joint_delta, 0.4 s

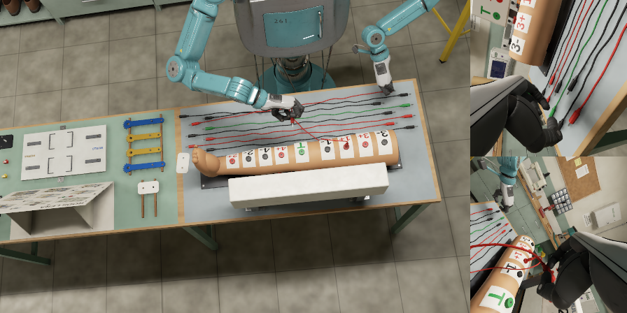R joints 41 35 -40 118 69 -58 -38, 446 -39 271, 40 30 -87, 1 94 34, 1, tips 17 34 106, 19 57 107, 7 44 66. L joints -4 65 -53 135 -19 -81 63, 269 338 62, 3 45 -89, -100 7 0, 8, tips 18 -31 107, 18 -63 108, 7 -43 75. Torso joints 390. Base. Camera 1070 -81 1808, -32 -10 -94, 8 99 -13

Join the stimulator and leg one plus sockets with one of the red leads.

R498507504502507501496499t500503499i501497499m500500500 L502490499500498494495501t500500500i500500500m500500499 B500503500
